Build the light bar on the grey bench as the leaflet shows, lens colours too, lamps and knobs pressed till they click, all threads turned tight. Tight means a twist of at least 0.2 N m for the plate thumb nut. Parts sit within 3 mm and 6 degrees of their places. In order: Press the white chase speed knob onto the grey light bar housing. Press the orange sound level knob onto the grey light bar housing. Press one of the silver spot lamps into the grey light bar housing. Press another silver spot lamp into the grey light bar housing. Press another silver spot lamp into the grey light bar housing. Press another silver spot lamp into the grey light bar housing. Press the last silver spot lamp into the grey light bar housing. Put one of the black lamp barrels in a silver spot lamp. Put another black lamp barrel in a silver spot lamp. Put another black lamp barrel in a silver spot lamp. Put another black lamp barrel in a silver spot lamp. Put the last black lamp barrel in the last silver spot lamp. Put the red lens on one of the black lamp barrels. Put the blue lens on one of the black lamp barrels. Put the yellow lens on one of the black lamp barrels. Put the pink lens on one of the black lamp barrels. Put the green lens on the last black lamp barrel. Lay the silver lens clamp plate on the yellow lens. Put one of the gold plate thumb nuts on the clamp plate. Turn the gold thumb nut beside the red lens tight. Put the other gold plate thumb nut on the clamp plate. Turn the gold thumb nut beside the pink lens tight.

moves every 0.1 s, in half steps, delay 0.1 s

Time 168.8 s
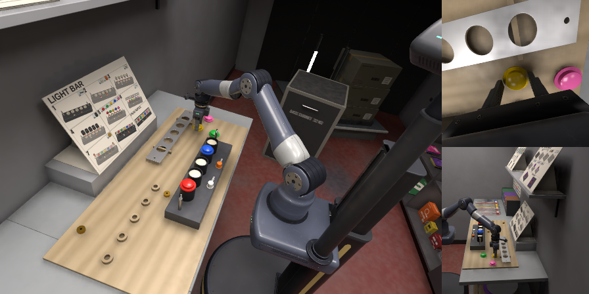C539 R500692517500600500519500598054e547594459

R501498498500500500472
hold
hold
hold
hold
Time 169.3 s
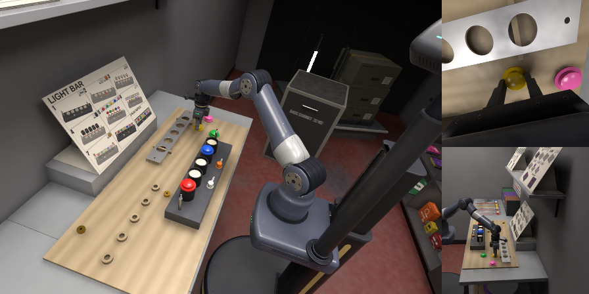C539 R500692517500600500519500598041e547594459

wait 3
R503480499
R501458498
R501430492
R503410479
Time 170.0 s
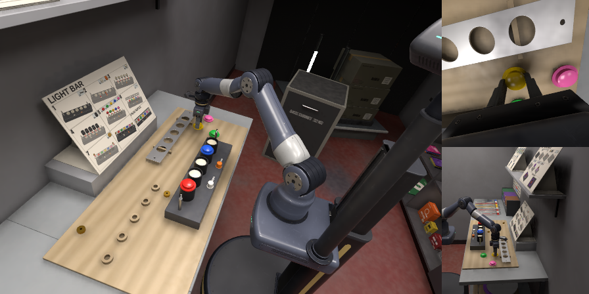C539 R500688517500600500519500598040e548592458

R507410455
R508426432
R508446412
R510466399
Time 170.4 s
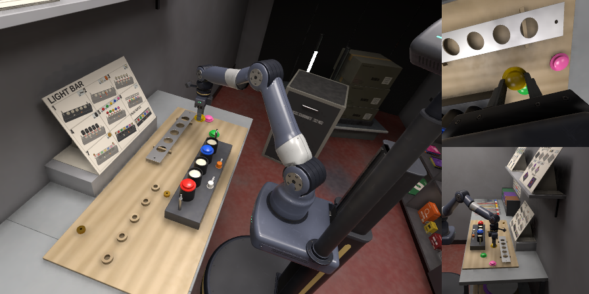C539 R501670508500600500519500598040e552579449

R509474395
R509476395
R510478397
R511478396
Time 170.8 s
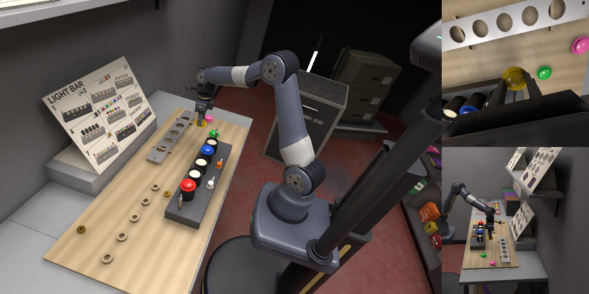C539 R503664486500600501519500598040e557566434

R510476393
R509476395
R509476395
R510478397
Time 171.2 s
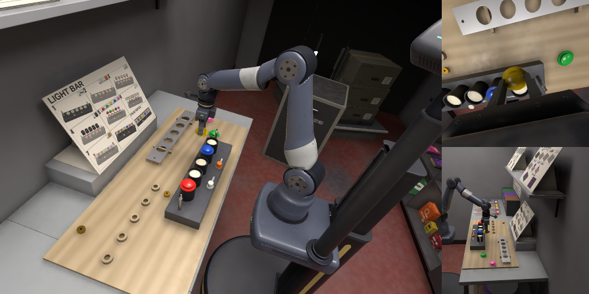C539 R505660463500600501519500598040e564558420

R510480397
R509484397
R509504406
R506528422
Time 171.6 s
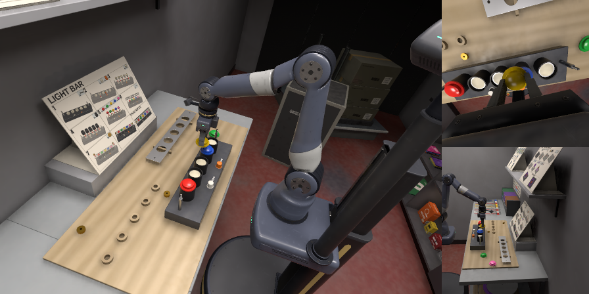C539 R507656440500600500519500598040e572553409

R502536455
R502532481
R502520496
hold
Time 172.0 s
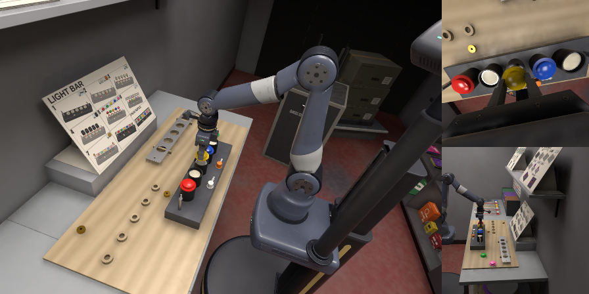C539 R508662429500600500519500598040e571553406

hold
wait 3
R501500503
hold
hold
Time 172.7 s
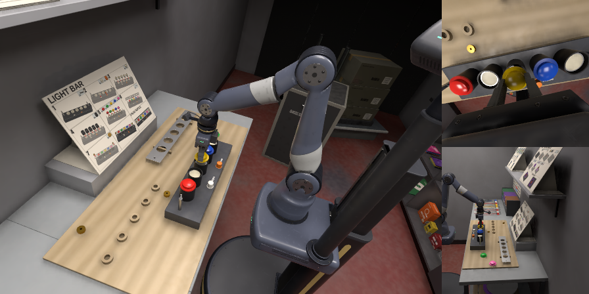C539 R508663429500600500519500598040e571553407

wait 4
R504506502
R504514502
R504516502
R502514501
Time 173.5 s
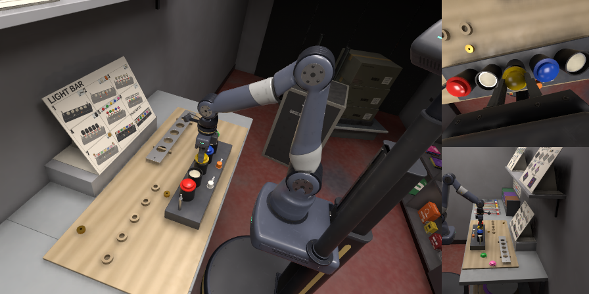C539 R508665429500600500519500598040e570553407

R502512501
R500510500
hold
hold
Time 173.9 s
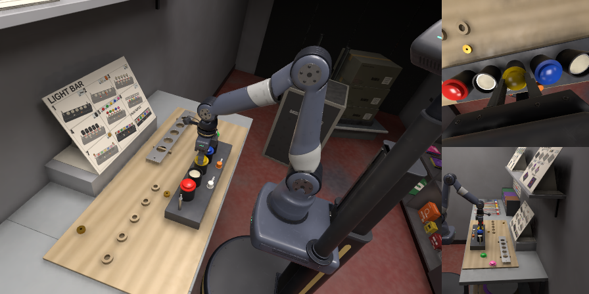C539 R508668429500600500519500598040e568554408

hold
R502500501500500500510
R502500501500500500509
hold
hold
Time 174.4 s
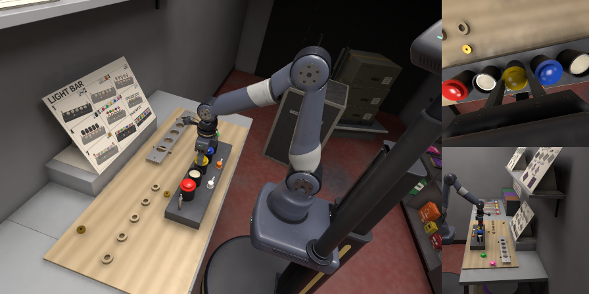C539 R508668429500600500519500598050e568554408

R502490501
R502472501
R501454503500500500505
R501440512
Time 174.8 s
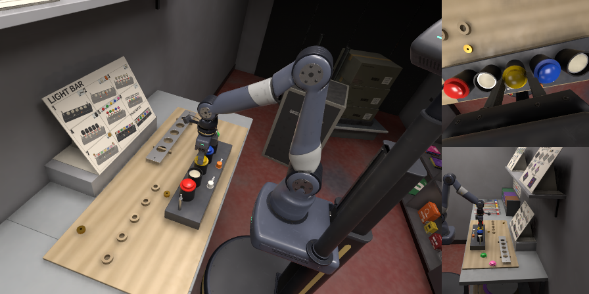C539 R508665429500600500519500598049e570553407

R502450534
R503480567
R505506592
R505520603
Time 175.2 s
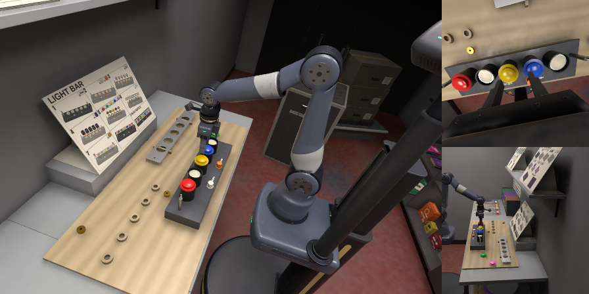C539 R509656437500600500519500598054e573552408

R506524605
R507526604
R506526605
R506526605
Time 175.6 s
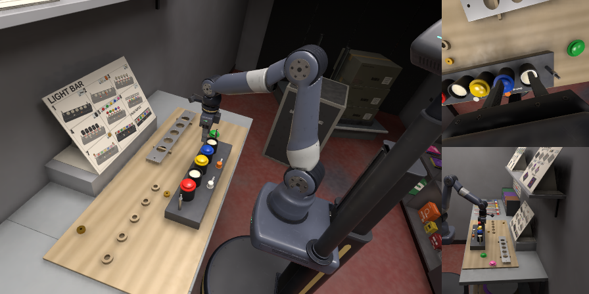C539 R510661459500600499519501598054e567556418

R506526605
R506524605
R506524605
R507524604
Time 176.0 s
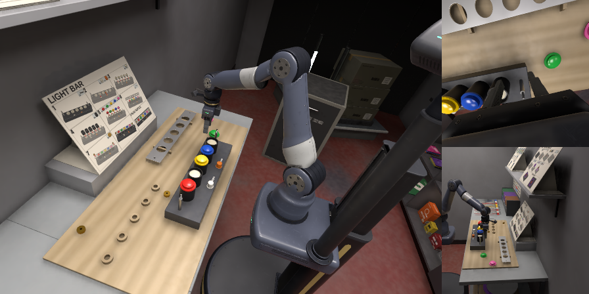C539 R511666482500600499519501598054e561563432

R505526603
R505524603
R507526604
R506524601
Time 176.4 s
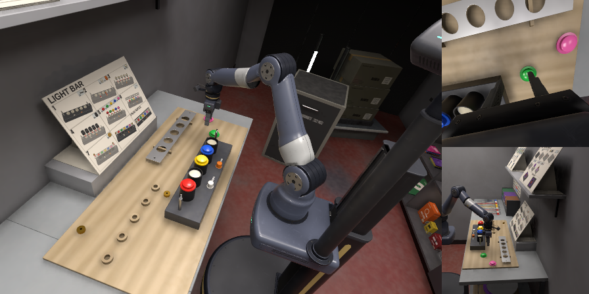C539 R512672505500600499519501598054e557574447

R505524603
R505524603
R506524595
R504526585
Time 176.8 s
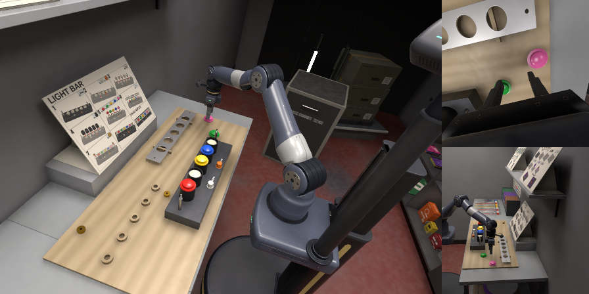C539 R513677528500600499519501598054e555590462

R503526563
R501526531
R502518510
hold
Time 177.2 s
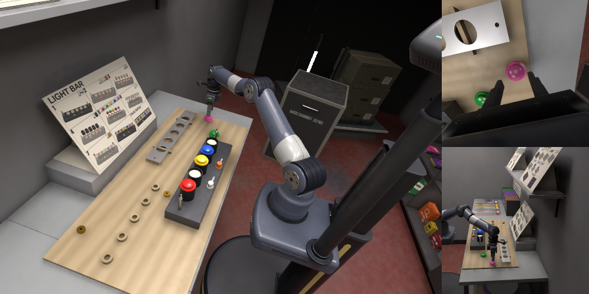C539 R513683542500600499519500598054e554605471

R501500498
hold
hold
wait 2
R502496496
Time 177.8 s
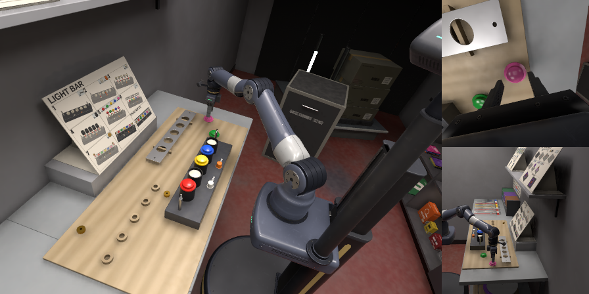C539 R513685542500600500519500598054e554606471

hold
hold
hold
R499506497
R499516497
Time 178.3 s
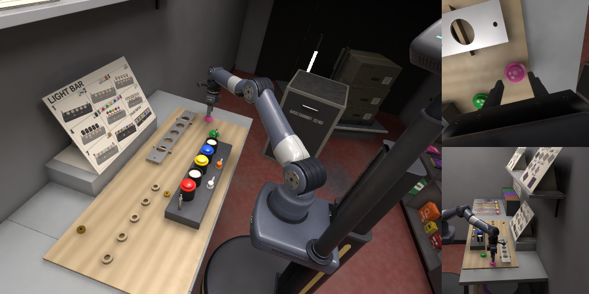C539 R513684542500600500519500598054e554605471

R501526498
R501532498
R501526498
R501514498
